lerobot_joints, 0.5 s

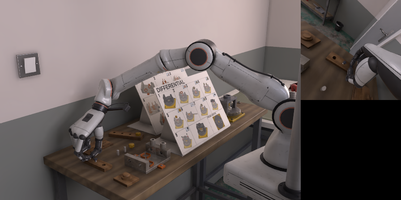R joints -31 53 65 27 69 -116, 593 493 871, -2 5 -100, -25 97 5, 0, tips 25 51 154, 26 81 156, 9 61 94, -14 58 84, -31 58 76. Torso joints 516. Base. Camera -458 970 1457, 77 -57 -29, -60 -80 -2
{"j1.pos": -31.1, "j2.pos": 53.4, "j3.pos": 64.7, "j4.pos": 27.5, "j5.pos": 68.5, "j6.pos": -116.0, "grip.pos": 0, "thumb_x.pos": 24.5, "thumb_y.pos": 50.9, "thumb_z.pos": 153.8, "index_x.pos": 26.4, "index_y.pos": 80.7, "index_z.pos": 156.2, "middle_x.pos": 9.1, "middle_y.pos": 61.3, "middle_z.pos": 93.7, "ring_x.pos": -13.8, "ring_y.pos": 58.2, "ring_z.pos": 83.6, "little_x.pos": -30.5, "little_y.pos": 58.1, "little_z.pos": 75.5, "t1.pos": 515.5, "forward.pos": 0.0, "left.pos": 0.0, "turn_left.pos": 0.0}

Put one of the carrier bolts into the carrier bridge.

{"j1.pos": -31.1, "j2.pos": 51.7, "j3.pos": 64.4, "j4.pos": 26.0, "j5.pos": 70.2, "j6.pos": -114.9, "grip.pos": 0, "thumb_x.pos": 25.2, "thumb_y.pos": 54.4, "thumb_z.pos": 152.4, "index_x.pos": 26.9, "index_y.pos": 77.0, "index_z.pos": 154.6, "middle_x.pos": 9.1, "middle_y.pos": 62.9, "middle_z.pos": 90.1, "ring_x.pos": -14.3, "ring_y.pos": 59.9, "ring_z.pos": 80.0, "little_x.pos": -30.6, "little_y.pos": 59.3, "little_z.pos": 72.6, "t1.pos": 515.6, "forward.pos": 0.1, "left.pos": 0.0, "turn_left.pos": 0.0}
